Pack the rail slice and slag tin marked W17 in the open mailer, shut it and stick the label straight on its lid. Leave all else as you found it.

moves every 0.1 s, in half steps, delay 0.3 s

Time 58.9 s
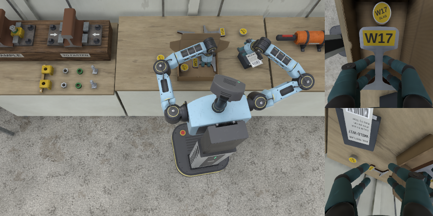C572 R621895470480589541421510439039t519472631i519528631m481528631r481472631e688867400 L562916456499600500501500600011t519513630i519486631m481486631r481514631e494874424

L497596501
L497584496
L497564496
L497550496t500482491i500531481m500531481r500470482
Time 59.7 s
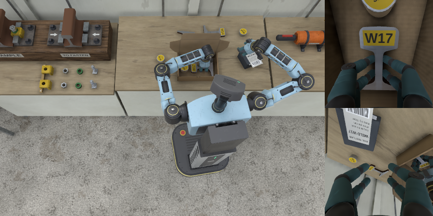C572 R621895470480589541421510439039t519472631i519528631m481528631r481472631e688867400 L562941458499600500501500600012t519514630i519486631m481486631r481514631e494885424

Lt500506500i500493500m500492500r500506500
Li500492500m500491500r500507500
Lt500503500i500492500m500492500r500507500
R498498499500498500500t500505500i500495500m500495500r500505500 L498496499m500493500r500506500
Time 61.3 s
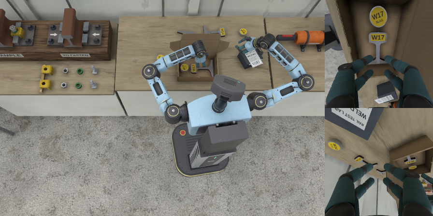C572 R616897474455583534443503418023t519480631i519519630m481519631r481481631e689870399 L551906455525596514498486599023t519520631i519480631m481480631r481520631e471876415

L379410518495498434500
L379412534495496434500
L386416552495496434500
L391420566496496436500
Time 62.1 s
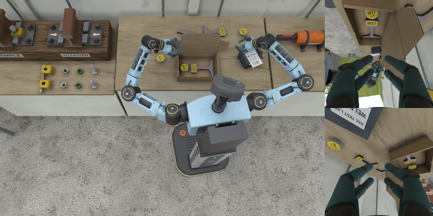C572 R616897474455583534443503418024t519480631i519520631m481520631r481480631e689870399 L515876464582556514487494599023t519520631i519480631m481480631r481520631e450883392

L463478539504498484500
L482490520
L493496505502498496500
hold
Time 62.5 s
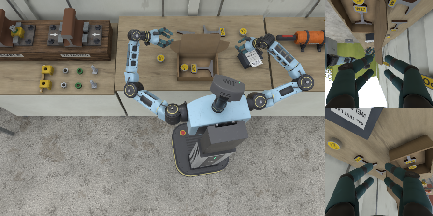C572 R616897474455583534443503418024t519480631i519520631m481520631r481480631e689870399 L504869475591539516485494599023t519520631i519480631m481480631r481520631e454883398

L498500499
hold
hold
L501500498
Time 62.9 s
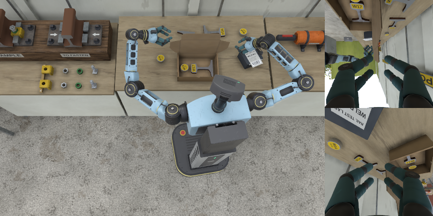C572 R616897474455583534443503418024t519480631i519520631m481520631r481480631e689870399 L503869476591537517485493599023t519520631i519480631m481480631r481520631e454883399

R501500498 L503500499
hold
hold
R501500498
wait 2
B497503496
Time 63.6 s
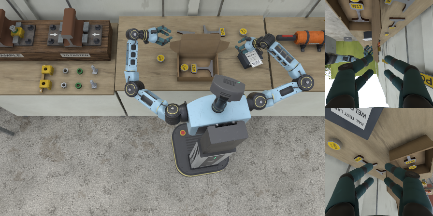C572 R616897474455583534443503418024t519480631i519520631m481520631r481480631e689870399 L503869477591537517484494599023t519520631i519480631m481480631r481520631e454883399

B487511483
B475522467
B467529456
B465531454
B469527460
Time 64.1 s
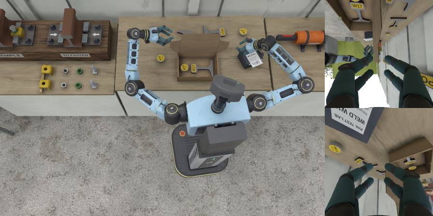C572 R618898470456583535440502420024t519480631i519520631m481520631r481480631e689870394 L506869476592537514488494599023t519520631i519480631m481480631r481520631e453883399

L501504507 B480518473
hold
hold
hold
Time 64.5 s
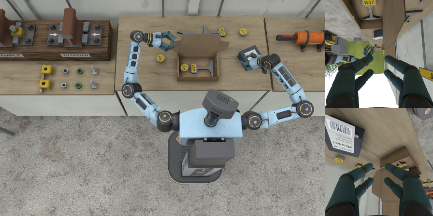C572 R621896444462582541430503429024t519480631i519520631m481520631r481480631e682870359 L511868465593537502501493600023t519520631i519480631m481480631r481520631e450883398

hold
hold
hold
hold
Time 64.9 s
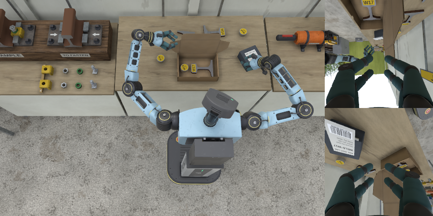C572 R623898446461583541430502429024t519480631i519520631m481520631r481480631e682870359 L512869467593537501501494600023t519520631i519480631m481480631r481520631e450883398

hold
hold
hold
hold
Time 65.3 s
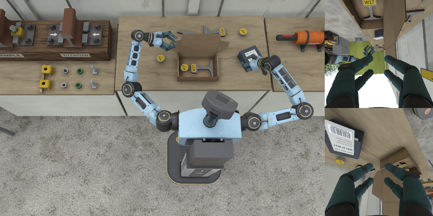C572 R622897445461583541430503429024t519480631i519520631m481520631r481480631e682870359 L511869466593537501501494600023t519520631i519480631m481480631r481520631e450883398

hold
hold
R490500522496488495500 L511500522504500500500
R480502549492476489500 L524500545507502499500i500501499m500501499
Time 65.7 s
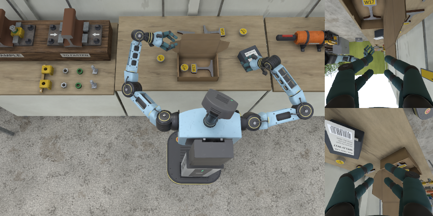C572 R622897445461583541430503429024t519480631i519520631m481520631r481480631e682870359 L511869466593537501501494600023t519520631i519480631m481480631r481520631e450883398

R468504580490464490500 L540502565509502500500t500497499i500507498m500507498r500495498
R461508602488456496500 L551508569509502500500t500501500i500501500m500501500r500501500
R457510609494452511500 L564516550508500502500t500498500i500504499m500504499r500496499
R458512602501450523500 L573522528t500497501i500502501m500502501r500498501
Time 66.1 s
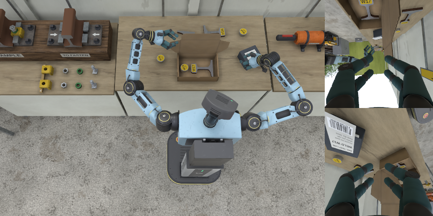C572 R620898452461586534438503421024t519480631i519520631m481520631r481480631e679866368 L514869472593537501502491600021t519519630i519482630m481481631r481519631e455881402

R461512588510454535500 L575526509504498500500r500497501
R469512574518458542500 L569524499507498499500t500497500r500497501
R477512556523466542500 L548520492523500499500t500494498i500509497m500509497r500491497
R484510542523474537500 L526514487544500499500t500499500i500501500m500501500r500499500
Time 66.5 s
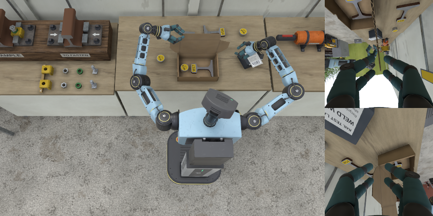C572 R613899469446582518462496407024t519480631i519520631m481520631r481480631e669865387 L526872479593537502502487599015t519516631i519485631m481485631r481517631e463881408

R491506525518484526500 L508510481560500498500i500499500
R494502511510492515500 L501508478569500499500i500497501
L499508477572500498500i500498501m500498501
L498508478574500497500r500499500
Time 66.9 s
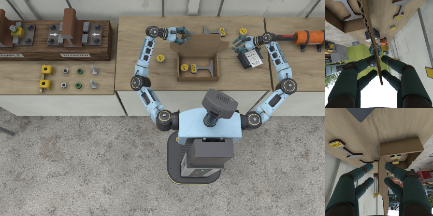C572 R609901476428568515479499402024t519480631i519520631m481520631r481480631e665870392 L532875478593536508502473596009t519513630i519488630m481489630r481514630e462884407

L500510479574500497500r500497500
L500514479573500499500
L502516480573500499500i500503499r500493499
L501520482573502499500i500504499r500491498
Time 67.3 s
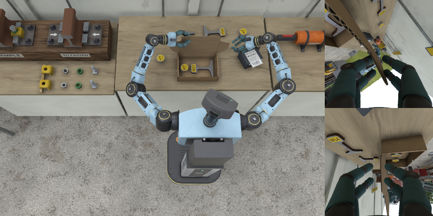C572 R609901477425564516481501402024t519480631i519520631m481520631r481480631e665872393 L531876475593528524501433574016t519514631i519483632m481486631r481520632e453893398

L501522485576502498500i500506499r500488497
L502524488576500498500r500486496
L501526489575500500500i500507498r500485495
L502528492575500500500t500502500i500504498m500497500
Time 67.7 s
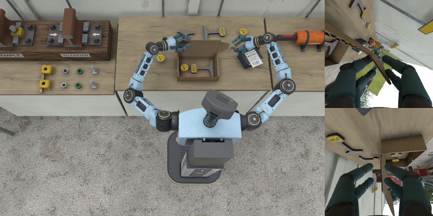C572 R609901477425564516481501402024t519480631i519520631m481520631r481480631e665872393 L531878472593515532501409541016t519514631i519482632m481486631r481523633e450901391

L501530494575500500500i500504498r500485494
L501532494575500500500m500498500r500485494
L499542493572500498500r500484494
L499552490567500498500i500502499
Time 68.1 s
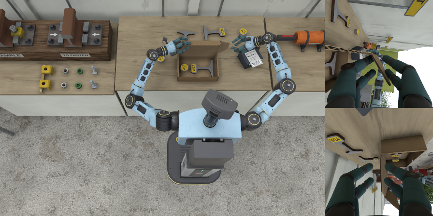C572 R609901477425564516481501402024t519480631i519520631m481520631r481480631e665872393 L532882471594500535500400500015t519516631i519484631m481484631r481521632e453911386

L497562489558500497500i500499500r500485495
L497566489548500499500i500497501
L497568496532500499500
L498570504521500500500
